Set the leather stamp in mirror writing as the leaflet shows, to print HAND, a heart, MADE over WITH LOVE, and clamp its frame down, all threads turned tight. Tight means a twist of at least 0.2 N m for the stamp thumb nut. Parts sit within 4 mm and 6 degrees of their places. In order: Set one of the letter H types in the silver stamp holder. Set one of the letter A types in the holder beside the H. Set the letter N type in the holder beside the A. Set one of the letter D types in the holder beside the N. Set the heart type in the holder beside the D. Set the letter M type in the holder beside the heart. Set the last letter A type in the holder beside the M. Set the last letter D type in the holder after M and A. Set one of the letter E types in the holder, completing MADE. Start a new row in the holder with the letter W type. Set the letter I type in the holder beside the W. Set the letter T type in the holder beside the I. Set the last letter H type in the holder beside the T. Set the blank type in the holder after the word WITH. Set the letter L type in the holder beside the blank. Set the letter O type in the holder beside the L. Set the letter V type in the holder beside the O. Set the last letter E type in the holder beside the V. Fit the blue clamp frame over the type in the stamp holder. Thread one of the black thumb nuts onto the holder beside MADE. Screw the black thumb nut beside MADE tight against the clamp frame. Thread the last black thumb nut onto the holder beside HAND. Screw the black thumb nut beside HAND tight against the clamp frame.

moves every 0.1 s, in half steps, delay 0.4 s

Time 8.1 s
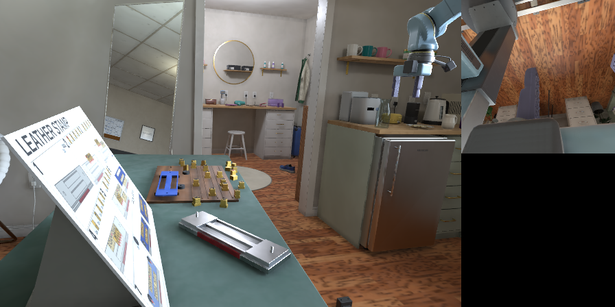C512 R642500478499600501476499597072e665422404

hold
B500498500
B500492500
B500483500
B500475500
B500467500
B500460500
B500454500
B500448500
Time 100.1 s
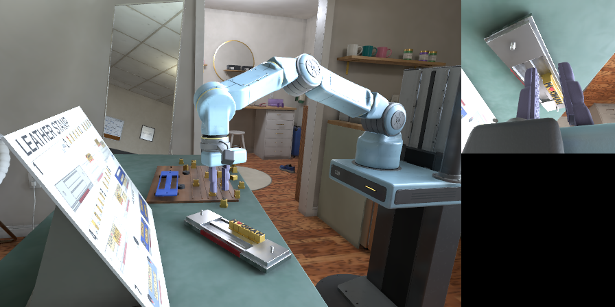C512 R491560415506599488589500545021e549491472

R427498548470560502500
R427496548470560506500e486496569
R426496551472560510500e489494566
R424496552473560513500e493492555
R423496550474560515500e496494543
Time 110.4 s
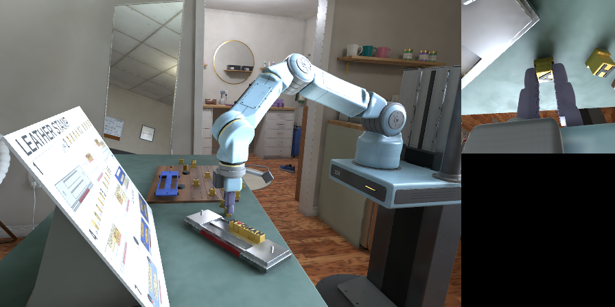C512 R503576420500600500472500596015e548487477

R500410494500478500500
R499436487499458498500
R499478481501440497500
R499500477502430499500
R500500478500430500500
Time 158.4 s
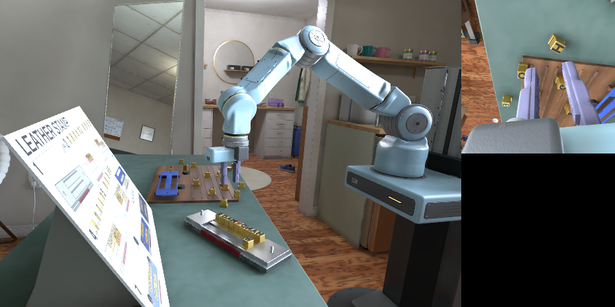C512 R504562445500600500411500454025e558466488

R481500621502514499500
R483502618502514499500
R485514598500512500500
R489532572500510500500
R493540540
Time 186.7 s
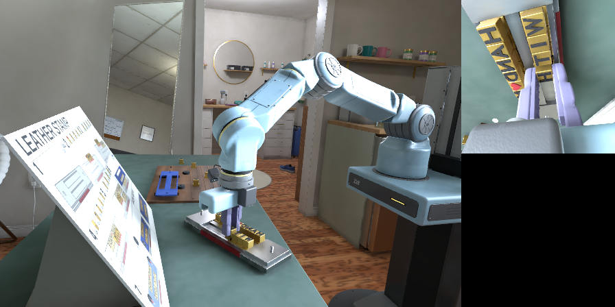C512 R505573387499600500428499431015e557491442

hold
R501502497499500498510
R501502497501500497506
hold
hold
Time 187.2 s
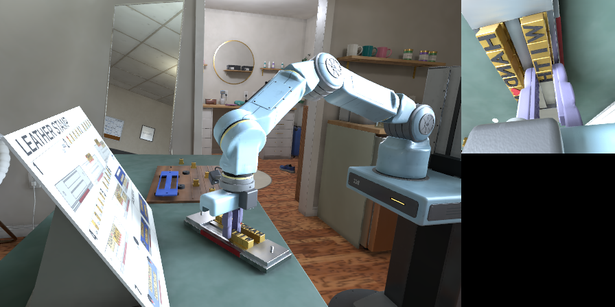C512 R505573387499600500428499431015e557491442

R500500500
R500496500
R501488502
R501476502
R500466506498502501500
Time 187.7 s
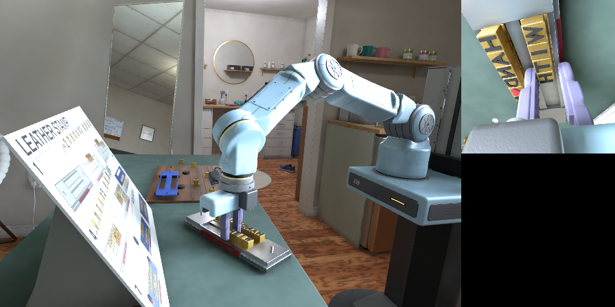C512 R506573386500600500428500431021e557492441

R500454530498516501500
R500450561500532500500
R498466594500550500500e500436572
R498490614500560500500e499442581
R498500624502566499500e503448579
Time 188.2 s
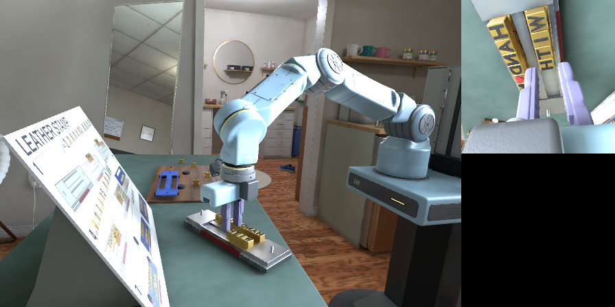C512 R506566389500600500425500434021e558485444

R499498622502566499500
R499500622500566500500
R498500624500566500500
R499500622500566500500
R499500622500566500504
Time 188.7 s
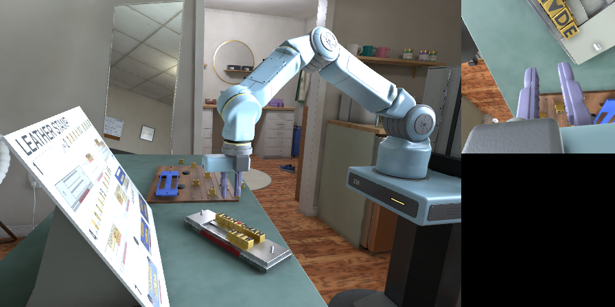C512 R505562419500600500401500484021e559469464

R500500624502566499500
R499500622502566499500
R499500622500566500500
R497498623500566500500
R498500624500566500500
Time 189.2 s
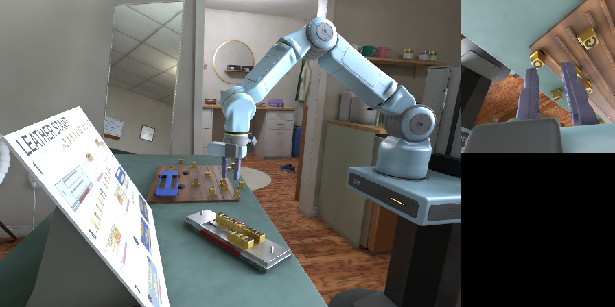C512 R505562452500600500411500545025e563460481

R497500623502566499500
R499500622502566499500
R499500622500566500500
R498500624500566500500
R497500623500566500500e503512553
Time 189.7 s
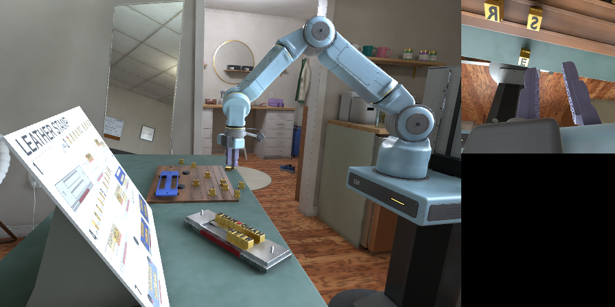C512 R505562486500600500454500589025e566457494

R499502616502562499500e501514549
R501506610502558499500
R500522582500544500500
R499538555500530500500
R498540527500514500500
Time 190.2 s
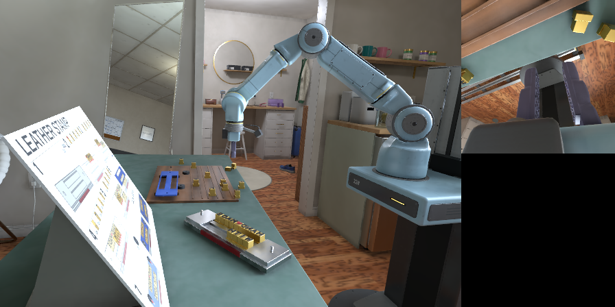C512 R505562519500600500515500599025e567459508

R499528507501504502500
R500512500
hold
hold
R500508504500504500500
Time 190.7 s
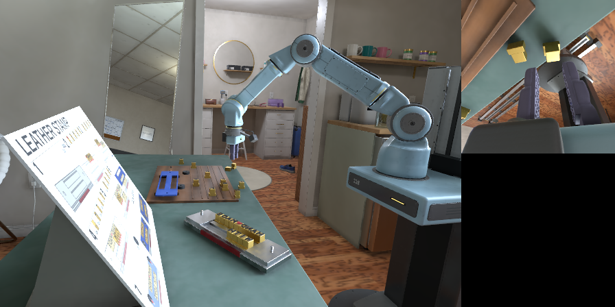C512 R505570532500600500539500592025e564466514

R498518510500510500500
R497524512500510500500
R498524510500506500500
R499520507
R502516504502502499475
hold
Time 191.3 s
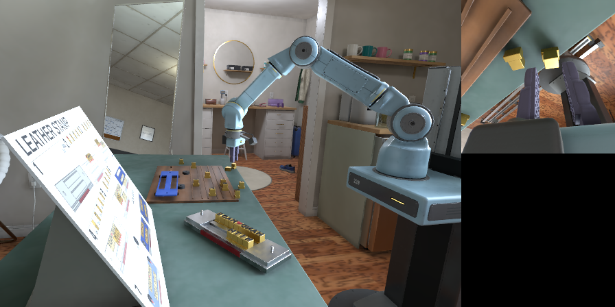C512 R504573534500600500543500590025e563468515

R500502500500500500500
hold
hold
hold
R500498500
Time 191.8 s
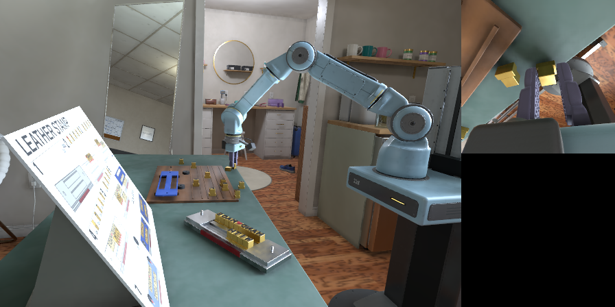C512 R504577535500600500545499589016e562471515

R500482500
R501462497
R501432487
R498414468500502500500
R496436430500504500500
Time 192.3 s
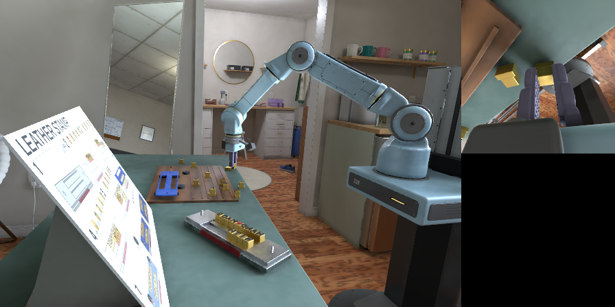C512 R504576535500600500545500590015e562470515

R495474391499508498500
R495496374499508498500
R496500372500508500500
R496500372500508500500
R493500370500508500500
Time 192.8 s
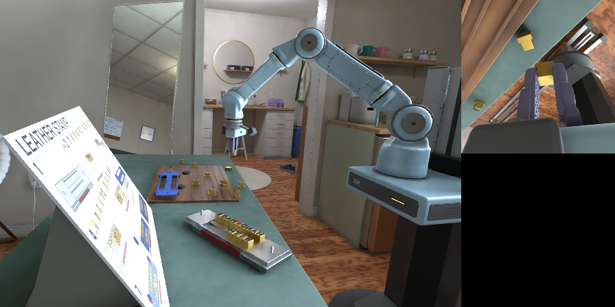C512 R504560524500600500547500588015e566459504

R494500372500510500500
R496500372500510500500
R495500370500508500500
R496500372500508500500
R494500372500508500500
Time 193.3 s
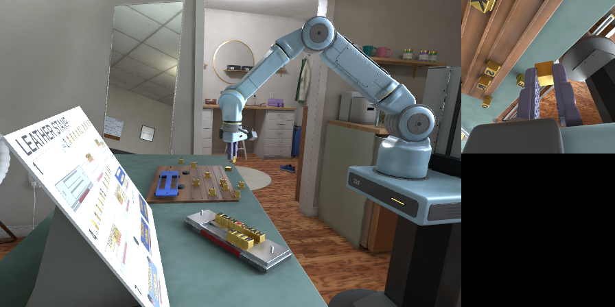C512 R502560489500600500554500584015e565457483

R493500370500508500500e501520430
R496500372500508500500e502524432
R496500372500508500500
R494500372500508500500
R494500372498510501500
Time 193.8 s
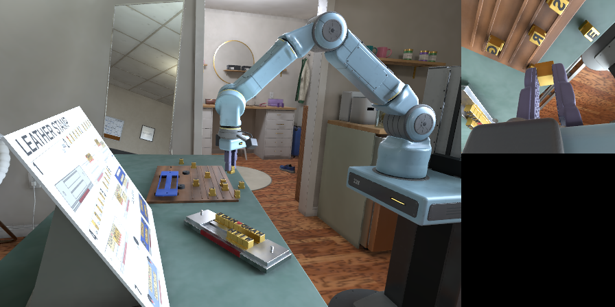C512 R501560454501600500561499580015e565460463

R494500372498510501500
R494502372501508502500
R493502375501508502500
R495506385500508500500
R498526412
